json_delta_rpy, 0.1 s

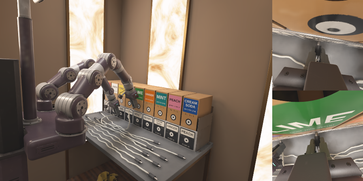R 617 8 175, 42 0 -91, 1 -100 0, 16. L 611 219 59, 41 1 -91, 1 -100 -1, 16. Base. Camera -192 -848 488, 68 72 -16, 73 -68 5

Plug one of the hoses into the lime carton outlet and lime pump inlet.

{"right": {"position": {"x": 4.5, "y": -0.5, "z": 0.6}, "grip": 0.00}, "left": {"position": {"x": 4.7, "y": -0.1, "z": -0.2}, "grip": 0.00}}
